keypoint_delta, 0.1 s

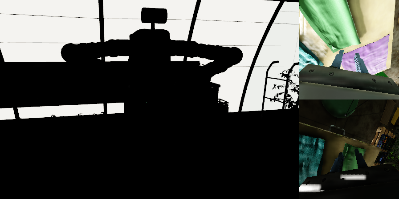R 60 400 1367, 37 90 24, 62 -43 65, 35. L 188 399 1158, 16 98 -12, 90 -19 -40, 35. Base. Camera 1282, 0 23 97, 100 -1 0

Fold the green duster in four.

R508498489496502492485507504 L518499501482506495489500509 B500500500
